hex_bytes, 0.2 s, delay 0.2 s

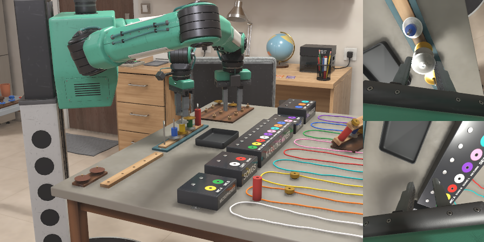R 158 418 1629, 0 100 0, 99 0 12, 34. L -9 470 1780, 0 100 0, -46 0 89, 44. Base. Camera 569, -1 27 96, 100 2 0

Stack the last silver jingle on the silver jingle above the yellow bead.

800800800800800800B137F58008B8800800800AE7800800800
